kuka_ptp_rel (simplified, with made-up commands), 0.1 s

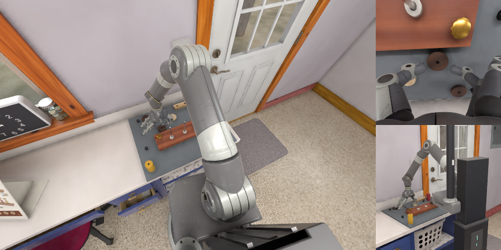R joints -4 51 16 98 -30 40 -74, 603 172 828, 0 3 -100, -10 99 3, 54, tips 0 -40 162, 30 123 158, 0 37 164, -30 124 158. Torso joints 804. Base. Head -15 56. Camera 9 139 1662, 55 -14 -82, -25 -97 0

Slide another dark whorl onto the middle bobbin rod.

PTP_REL {A1 -0.19, A2 0.87, A3 -0.23, A4 -0.33, A5 -0.09, A6 -0.62, A7 0.34}
GRIP(53.9)
